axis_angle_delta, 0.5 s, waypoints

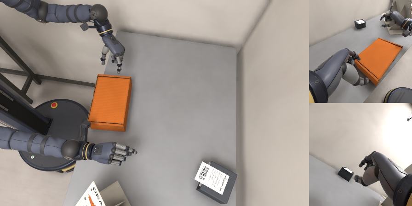R 643 -167 936, 88 5 -47, 47 3 88, 18, tips 15 24 124, 16 70 125, 7 44 75, -9 41 66, -21 39 59. L 469 193 929, -15 -45 -88, -93 37 -3, 47, tips 15 -4 124, 15 -89 126, 6 -44 74, -10 -40 66, -22 -39 59. Base. Camera 739 -309 1732, -5 41 -91, 98 18 2

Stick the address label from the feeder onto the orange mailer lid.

right position: 0.0 0.0 0.0; gripper: 1.8; thumb: -0.1 0.0 0.0; index: 0.0 0.0 0.0; middle: 0.0 0.0 0.0; little: 0.0 0.0 -0.1
left position: 0.0 0.0 0.0; gripper: 4.7; thumb: 0.0 0.0 0.0; index: 0.0 0.1 0.0; middle: 0.0 0.0 -0.1; ring: 0.0 0.0 0.0; little: 0.0 0.0 0.0
base: 8.1 0.0 -0.1
